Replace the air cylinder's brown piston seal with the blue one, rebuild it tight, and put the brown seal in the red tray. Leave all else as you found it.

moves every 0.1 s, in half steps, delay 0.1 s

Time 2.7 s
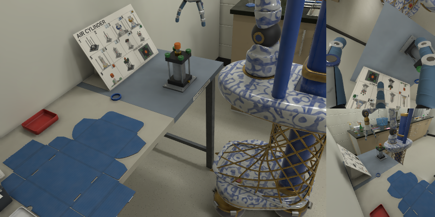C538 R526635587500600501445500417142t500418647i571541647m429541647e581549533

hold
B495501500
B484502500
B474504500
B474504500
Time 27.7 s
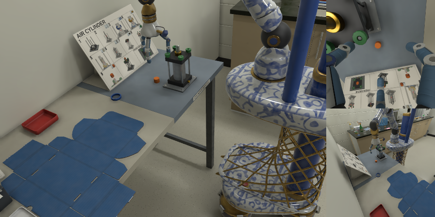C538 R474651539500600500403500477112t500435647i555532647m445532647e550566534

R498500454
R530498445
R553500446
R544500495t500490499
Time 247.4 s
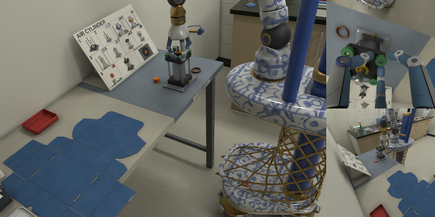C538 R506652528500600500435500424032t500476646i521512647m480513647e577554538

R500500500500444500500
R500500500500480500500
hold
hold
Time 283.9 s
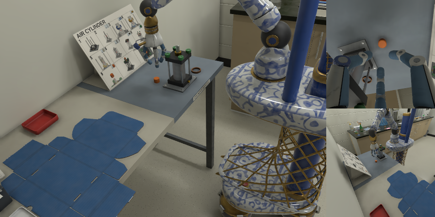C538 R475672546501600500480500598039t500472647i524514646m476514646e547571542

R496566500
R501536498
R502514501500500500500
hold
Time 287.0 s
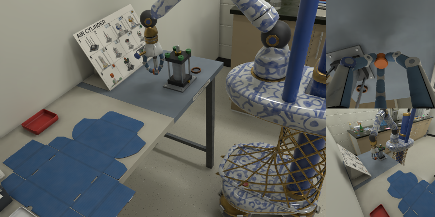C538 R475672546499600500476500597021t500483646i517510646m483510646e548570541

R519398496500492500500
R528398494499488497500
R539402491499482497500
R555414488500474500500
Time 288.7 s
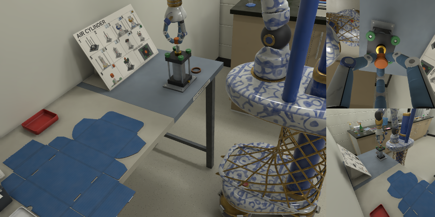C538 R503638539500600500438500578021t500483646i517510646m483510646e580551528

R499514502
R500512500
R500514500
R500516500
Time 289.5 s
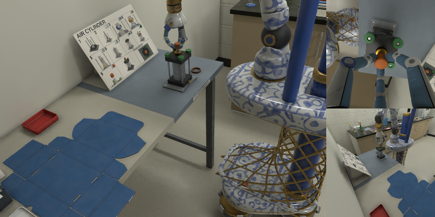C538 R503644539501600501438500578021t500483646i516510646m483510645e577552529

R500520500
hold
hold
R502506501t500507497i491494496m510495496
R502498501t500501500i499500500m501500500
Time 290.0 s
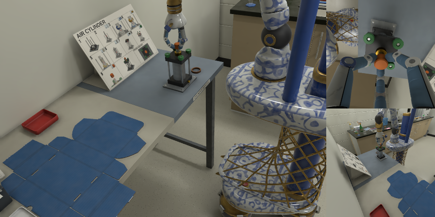C538 R503644539501600501438500578021t500483646i517510645m483510645e577552529

R500498500t500499500i501500500m499500500
Rt500499500i501500500m499500500
Rt500498500i501500500m499501500
Rt500497500i502501500m498501500
Rt500496499i503502499m497502499
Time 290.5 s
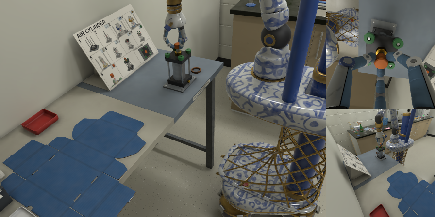C538 R503644539501600501438500578027t500480646i519511646m481511646e577552529

R500496500t500498499
R500478500t500497500i501501500m499501500
R502456504t500497501i501500501m499500501
R515448517500494500500m499500502
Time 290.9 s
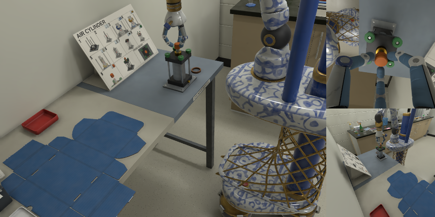C538 R503641539501600501438500578032t500477646i521513645m479512645e578551529

R530456531500488500500i501500501
R547488546500482500500
R557524555500480500500
R555558556500480500500
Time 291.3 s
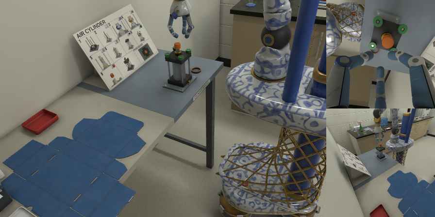C538 R511635547501600501430500572035t500475647i522513646m478512647e584549525

R548580547498482499500m500501500
R543592541500484500500
R541592540500486500500
R539594536500486500500
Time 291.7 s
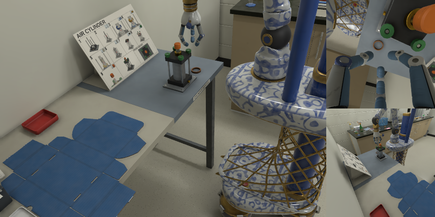C538 R522655558501600500421501561035t500475647i522513646m478513647e584550530

R535598534502488501500
R530598528502490501500e475520558
R527596522500492500500
R518580513500494500500
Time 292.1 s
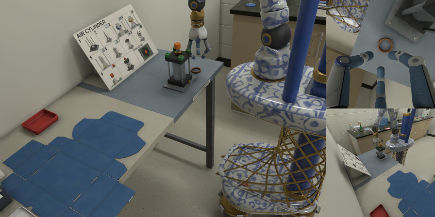C538 R528674564501600499416501555035t500475647i522513646m478513647e580553538

R508558505502496501500
R502530501
hold
hold
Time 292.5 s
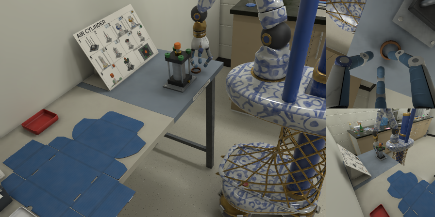C538 R530685566500600500415500553035t500475647i522513646m478513647e575557546

hold
R500510500
R497520501
R497526501
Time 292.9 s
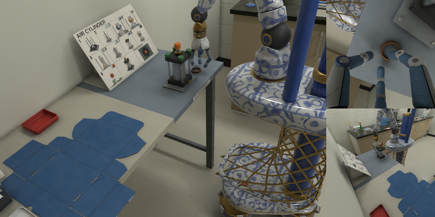C538 R530687566500600500415500553035t500475647i522513646m478513647e573558548

R498522499
R498514499
hold
hold
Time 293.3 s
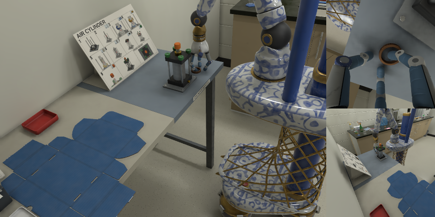C538 R529690566500600500415500553035t500475647i522512646m478513646e571560549

Rt500503500i498499500m502499500
Rt500505500i496498500m504498500
Rt500505500
Rt500505500i496498500m504498500
Rt500505500i496498500m504498500
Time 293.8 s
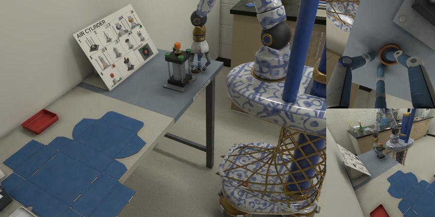C538 R529690566500600500415500553027t500479647i519511646m481511646e571560549

Rt500505500i496498500m504498500
Rt500505500i496498500m504498500
Rt500505500i496498500m504498500
Rt500505500i496498500m503498500
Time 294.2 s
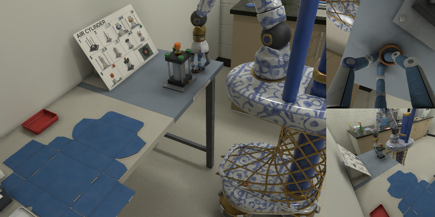C538 R529690566500600500415500553015t500486647i514508646m486509646e571560549

Rt500505500i496498500m503498500
Rt500505500i496498500m503498500
Rt500505500i496498500m503498500
Rt500499500i501500500m504498500
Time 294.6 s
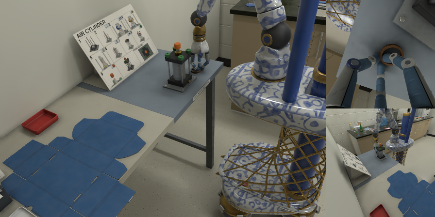C538 R529690565500600500415500553007t500491647i511507647m489507646e571560549

Rt500499500i501500500m504498500
Rm504498500
Rt500502499i498498499m501499499
Rt500507496i491495495m507496495
Rt500512494i485492491m513493491
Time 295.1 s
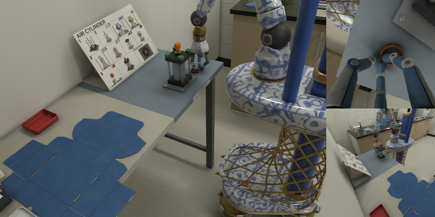C538 R529690566500600500415500553004t500492646i511506646m492504646e571560549

Rt500512493i484491490m514492490
Rm513493492
R500498500t500510495m513493492
R500490500
R500480500500502500500
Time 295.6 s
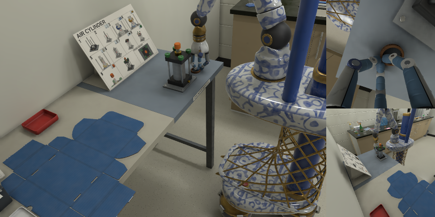C538 R529690566500600500415500553001t500493645i510506645m493504645e571560549

R500460500500506500500
R500442500499512502500
R500432500500522504500
R500432500498532506500
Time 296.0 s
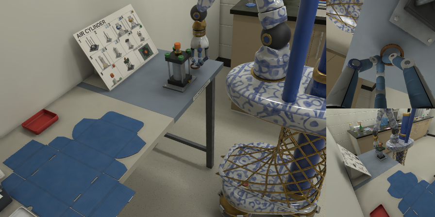C538 R529680565499600500419499558001t500493645i510506645m493504645e578555542

R500434500498536506500
R502434501498536506500
R502434501500534504500
R500434500500534504500
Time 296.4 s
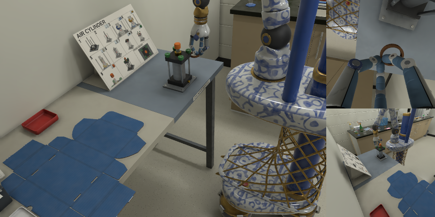C538 R529667565495600500435496575001t500493645i510506645m493504645e584551534

R500436500498536506500
R500436500498536506500t500510494m513494492
R500434500500536504500
R500434500500536504500
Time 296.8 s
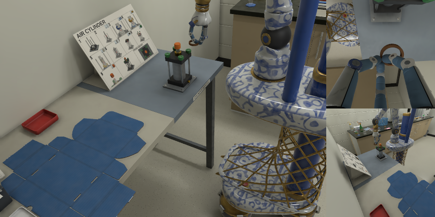C538 R529653565490599502457494590001t500493645i510506645m493504645e591548523

R499434502498536506500
R501436503498534506500
R500436500500534504500
R500440500500532504500
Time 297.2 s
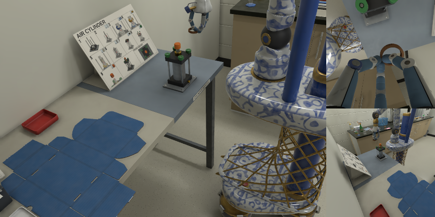C538 R529638566487599505483493598001t500494645i510506645m494504645e596548515

R500452500500526504500
R500466500501518503500
R500484500499510502500i484490490m513495492
hold
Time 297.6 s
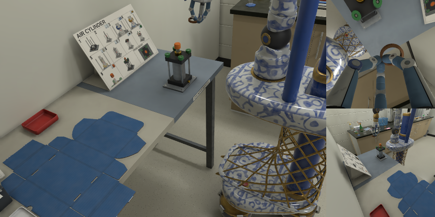C538 R529628565485599508503493600001t500494645i510506645m494504645e599548510

R499500502500500500500
hold
hold
B500503500
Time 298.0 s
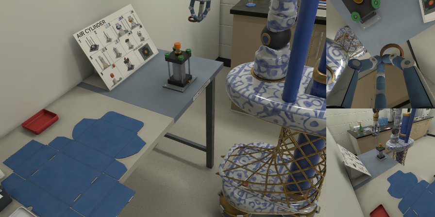C538 R529627566484599508504493600001t500494645i510506646m494504645e599548510

B501508500
B501514500
B501519500
B502524500
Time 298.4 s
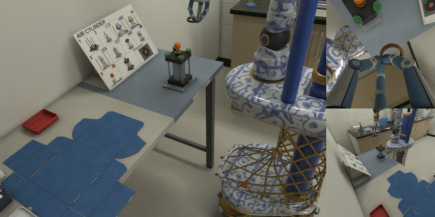C538 R526627562484599507504493600001t500494645i510506646m494504645e596548505

B502530500
B503535500
B503539500
B503542500
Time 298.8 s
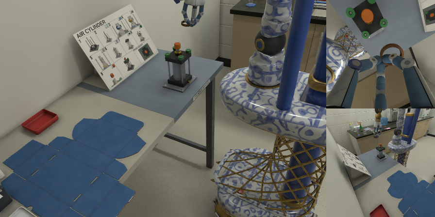C538 R519627553484598507504493600001t500494645i510506646m494504645e589548497

B503546500
B504550500
Rm513496493 B504552500
B504554500
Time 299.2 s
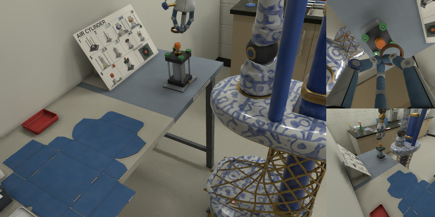C538 R505627535484599508504493600001t500494645i510506646m494504645e573548477

B504555500
B504555500
B504555500
B504554500
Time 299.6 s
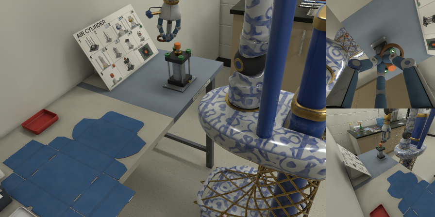C538 R492627519484599507504493600001t500494645i510506646m494505645e562548463

B504554500
Rt500509495i483490489 B504553500
B503550500
B503546500
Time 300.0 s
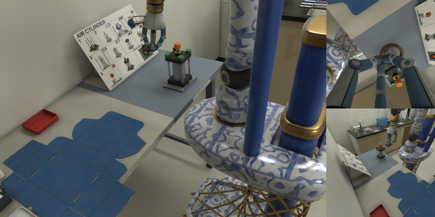C538 R478627500485599508504493600001t500494645i510506646m494505645e548548445

B503543500
B503539500
B503534500
B502530500
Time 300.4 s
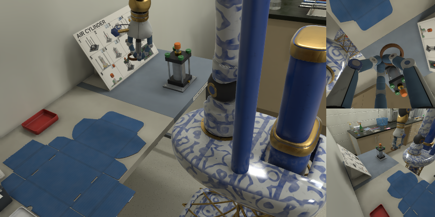C538 R465627484485599508504493600001t500494645i510506646m494505645e534548427

B501525500
B501520500
B501514500
B501508500
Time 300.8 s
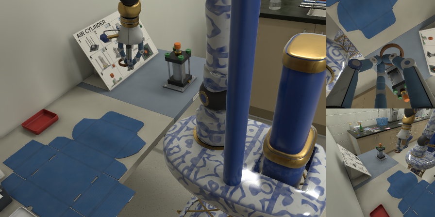C538 R459627476485599508504493600001t500494645i510506646m494505645e529548420

hold
B500501500
B500502500
B500503500
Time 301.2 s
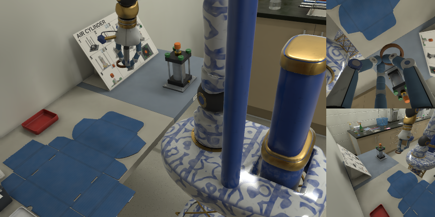C538 R458627475484599507504493600001t500494645i510506646m494505645e528548419

B500503500
B501504500
Ri482491489 B501506500
B500507500
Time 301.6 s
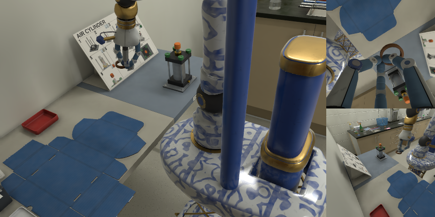C538 R457627474484598507504493600001t500494645i510506646m494505645e527548418

B500507500
B501508500
B501509500
B501509500
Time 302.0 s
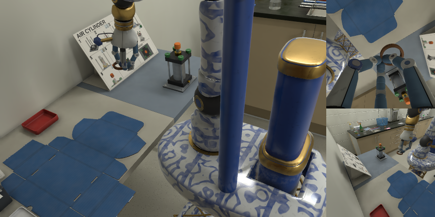C538 R455627472484598507504493600001t500494645i510507646m494505645e525548416

B501509500
B501510500
B500511500
B500511500
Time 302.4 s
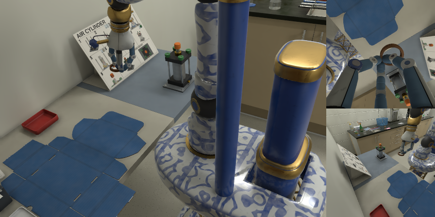C538 R452627468484599507504493600001t500494645i510507646m494505645e522548411

B501511500
B501511500
B501510500
B501510500
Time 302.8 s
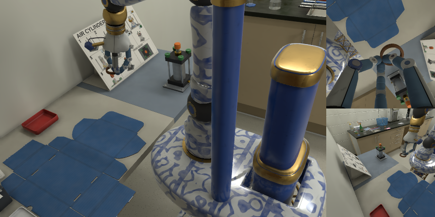C538 R449627464485599508504493600001t500494645i510507646m494505645e519548408

B501510500
B500510500
Ri482490488m513497493 B500509500
B501509500
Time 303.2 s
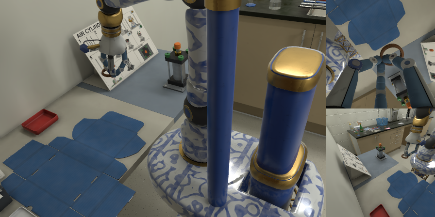C538 R447627461485599508504493600001t500494645i510507646m494505645e516548404

B501508500
B501507500
B500506500
B500505500
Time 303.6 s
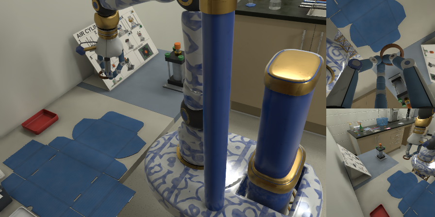C538 R445627458485599508504493600001t500494645i510507646m494505645e515548403

B500504500
B501503500
B500503500
hold
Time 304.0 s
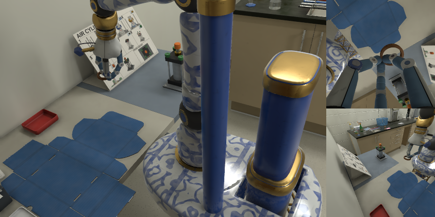C538 R444627457484599508504493600001t500494645i510507646m494505645e513548401

hold
hold
B501502500
B501503500
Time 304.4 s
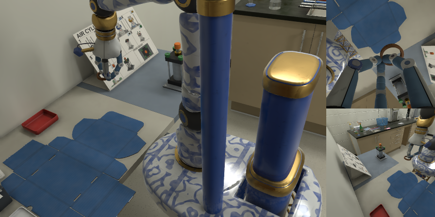C538 R444627457484599508504493600001t500494645i510507646m494505645e513548400

B500504500
B500504500
B500504500
B500505500
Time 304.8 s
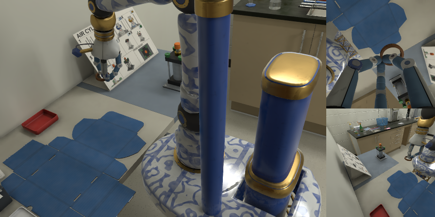C538 R443627455484598508504493600001t500494645i510507646m494505645e512548399

B501505500
B501505500
B500504500
B500504500
